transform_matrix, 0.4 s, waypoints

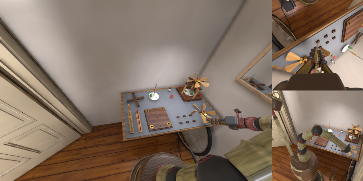R 404 -400 125, 47 38 -80, 11 87 48, 2. Base. Camera 55 187 826, 69 2 -72, 2 -100 0
matrix: -0.874 0.110 0.473 0.404 0.315 0.870 0.380 -0.400 -0.370 0.481 -0.795 0.125; gripper: 0.002
base: 0.000 0.000 0.000

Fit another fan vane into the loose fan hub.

matrix: -0.589 0.304 0.749 0.405 0.737 0.582 0.343 -0.416 -0.331 0.754 -0.567 0.079; gripper: 0.000
